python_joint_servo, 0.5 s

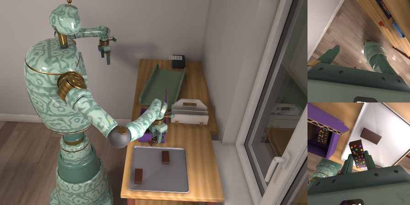R joints 58 59 -66 105 104 -105 55, 427 -325 127, 0 0 -100, 35 -94 0, 33. L joints -35 77 39 121 122 -118 72, 303 468 219, 0 0 -100, 17 -98 0, 110. Torso joints 436. Base. Camera 46 -1289 1129, 28 76 -59, 95 -32 4
right.servo_j([1.004, 1.038, -1.158, 1.829, 1.819, -1.836, 0.954])
right.gripper.move(0.033)
left.servo_j([-0.603, 1.346, 0.686, 2.107, 2.121, -2.063, 1.257])
left.gripper.move(0.110)
torso.move(0.436)
base.move(0.000, 0.000, 0.000)

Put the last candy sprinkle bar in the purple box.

right.servo_j([1.113, 0.735, -1.305, 1.770, 1.796, -1.890, 1.792])
right.gripper.move(0.032)
left.servo_j([-0.603, 1.344, 0.687, 2.107, 2.121, -2.063, 1.257])
